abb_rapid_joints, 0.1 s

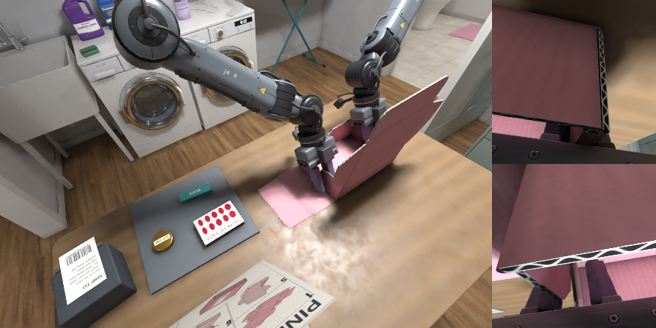R joints 32 26 -96 80 3 -53 91, 419 -86 884, 53 2 -85, -4 100 0, 30. L joints 33 32 -99 87 2 -56 99, 379 136 882, 48 3 -88, -6 100 0, 13. Torso joints 786. Base. Camera 658 -411 1418, -60 26 -76, 49 87 -9
T_ROB_R: MoveAbsJ [32.4,25.6,-95.8,79.8,3.2,-53.1,90.8], vmax, fine, tool0;
T_ROB_R: g_MoveTo 29.6;
T_ROB_L: MoveAbsJ [32.6,32.5,-99.0,86.9,1.6,-55.8,99.2], vmax, fine, tool0;
T_ROB_L: g_MoveTo 13.4;
Set_torso [785.5];
Set_base [0.0,0.0,0.0];

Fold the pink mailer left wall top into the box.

T_ROB_R: MoveAbsJ [32.4,26.0,-95.8,80.4,3.2,-53.2,90.7], vmax, fine, tool0;
T_ROB_L: MoveAbsJ [32.8,31.7,-101.2,85.5,4.8,-55.2,98.5], vmax, fine, tool0;
T_ROB_L: g_MoveTo 0.3;
Set_base [0.0,0.1,0.0];
